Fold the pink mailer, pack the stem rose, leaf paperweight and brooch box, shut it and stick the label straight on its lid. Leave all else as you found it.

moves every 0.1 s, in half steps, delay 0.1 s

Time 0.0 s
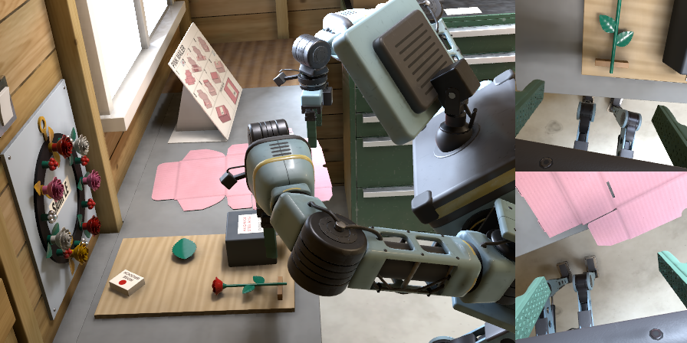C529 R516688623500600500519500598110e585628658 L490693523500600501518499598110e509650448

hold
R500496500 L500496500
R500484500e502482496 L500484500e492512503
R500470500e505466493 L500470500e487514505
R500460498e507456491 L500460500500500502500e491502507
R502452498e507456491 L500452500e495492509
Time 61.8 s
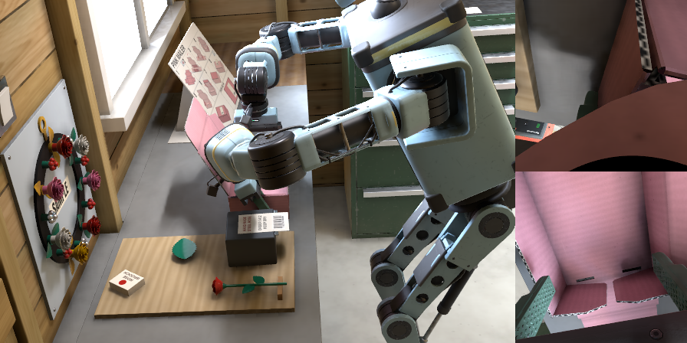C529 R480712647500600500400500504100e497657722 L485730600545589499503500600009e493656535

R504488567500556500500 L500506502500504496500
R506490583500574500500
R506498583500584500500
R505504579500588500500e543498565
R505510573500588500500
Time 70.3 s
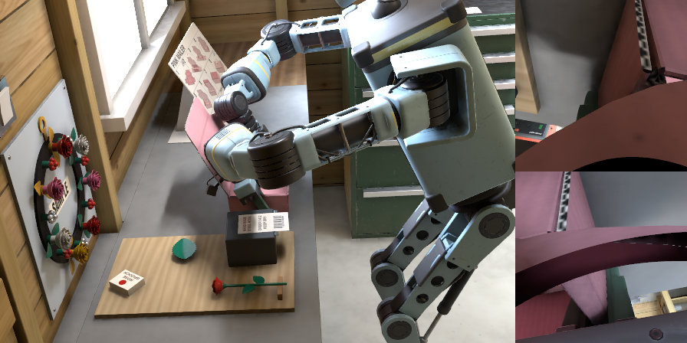C529 R488729660545589498505500600009e499658726 L485730600545589498504500600009e492656536

hold
hold
hold
hold
hold
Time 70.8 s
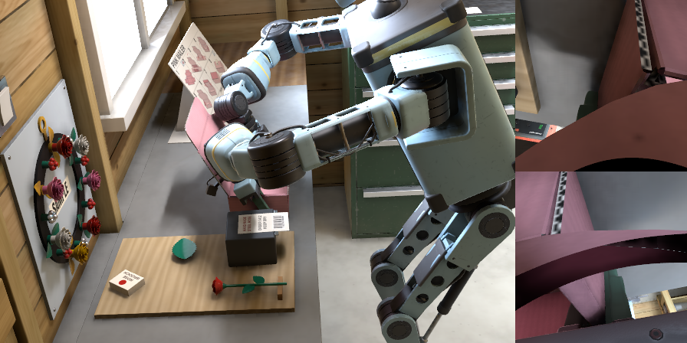C529 R488729660545589498505499600008e499658726 L485730600545589498504500600009e492656536

R502510498498502496509
R502510500
hold
hold
R502514500e498502496
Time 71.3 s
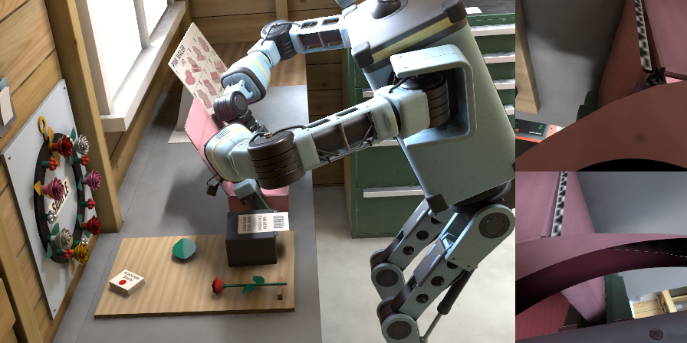C529 R488729660545589498505500600009e499658726 L485730600545589498504500600009e492656536

R502518500
R502522500
R502524500
R504526500
R504526500
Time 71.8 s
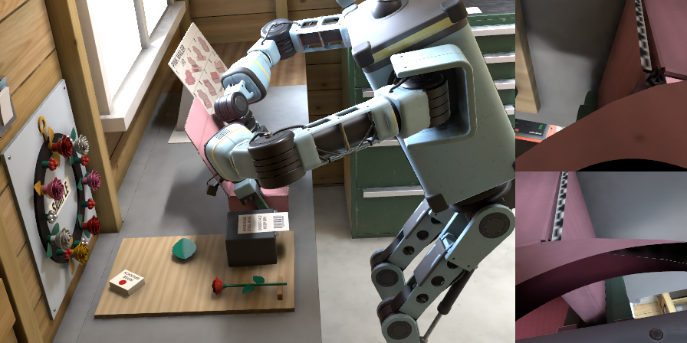C529 R488730660544590498505500600010e499657726 L485730600545589498504500600009e492656536

hold
R504522500499502492518
hold
hold
hold
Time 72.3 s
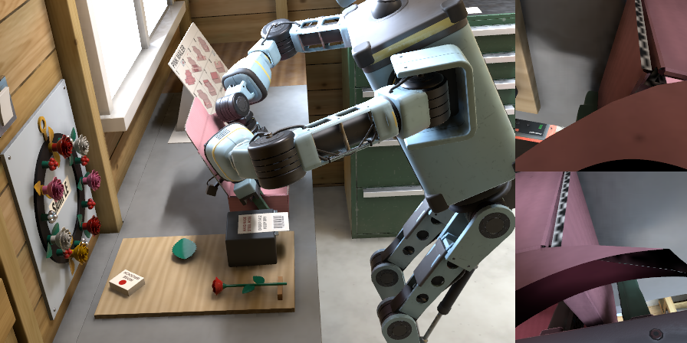C529 R487731660542591497505500600028e499658726 L485730600545589498504500600009e492656536

R508518503503500488500 L502506500500500496521
R507518511520502486500
R508520519534502486500
R506520517528500487500
R507518507509500489500 L500500500500500498500
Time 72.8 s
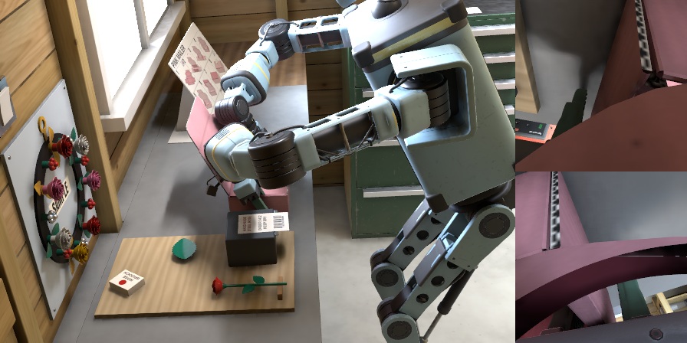C529 R487731662543590511506484599028e497656721 L485730600546589498504500600030e492656536

R507506495483500490500 L496472500501500506500
R506490485467498492503 L492436497502500518500
R503458490475498503500 L483410490502500534500
R496424500492498519511e508446533 L481406478501500544506e522424448
R486404512499496538500 L480428449501500538500e534438438
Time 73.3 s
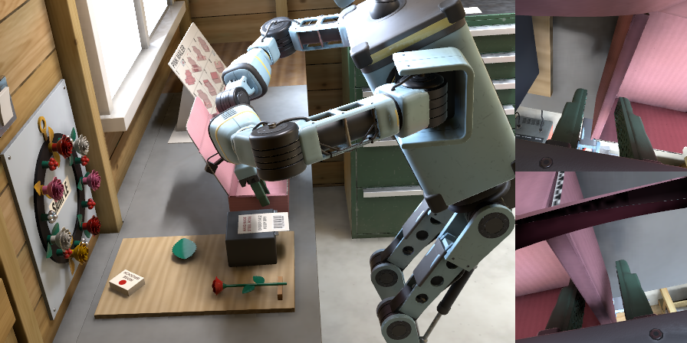C529 R487722661537593498505500600040e500652729 L482713598524597499505500600030e495644527

R484408532500490548500 L481460421503500527500
R482436566499476542500 L480484399502500516500
R480464598498462532500 L479492389499500510500
R483484607497460522500e570486585 L481498385499500506500e569498428
R487490593498464514500e566490568 L481498385499500506500e571498432
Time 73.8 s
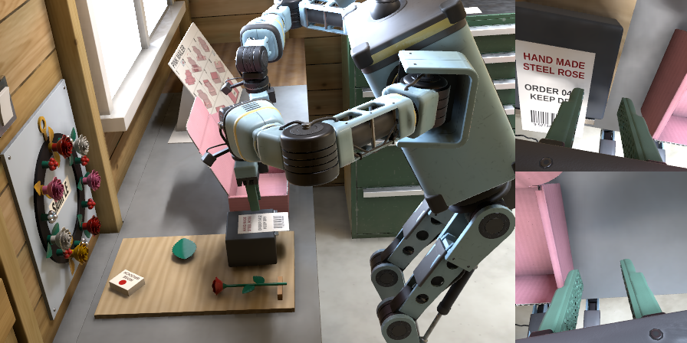C529 R483707680503600500481501598040e513640749 L477707571508600500505500600036e512640506

R494496554499478508500 L482498383499500506500e571502442
L480498381499500506500e573504446
L480498381499500506500e570504454
L481498385499500506500e567506462
L484498399499500506500e551504474
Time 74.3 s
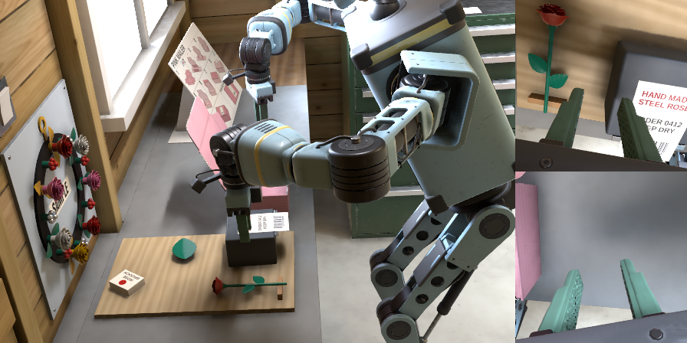C529 R482706687500600500471500596040e518640754 L472706539503600501505499600036e531641492

L486500416499500506500
R500504502 L492502451
hold
hold
hold
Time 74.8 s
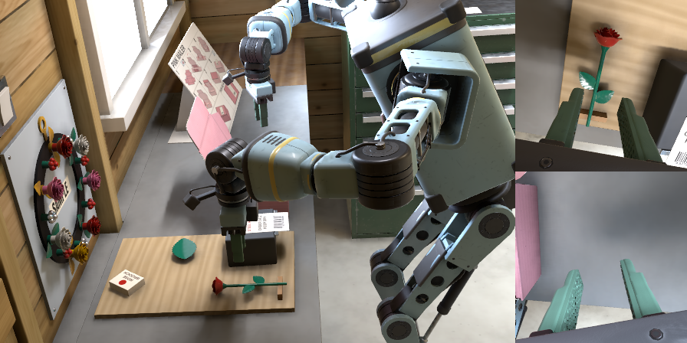C529 R482706687500600500471500596040e518640754 L470706528500600500505500600036e537641489

hold
hold
L502500500
L502500502
hold
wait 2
